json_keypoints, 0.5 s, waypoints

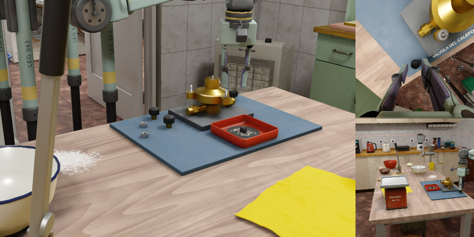R 632 178 63, 0 0 -100, -66 -75 0, 32. Camera 1341 -631 371, -70 61 -36, 65 76 2
{"arm": {"points": [631.1, 177.3, 183.0, 648.8, 197.1, 63.1, 614.3, 158.2, 62.8]}}

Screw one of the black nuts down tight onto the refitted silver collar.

{"arm": {"points": [630.8, 177.2, 164.9, 648.6, 196.4, 44.9, 613.9, 157.8, 44.8]}}
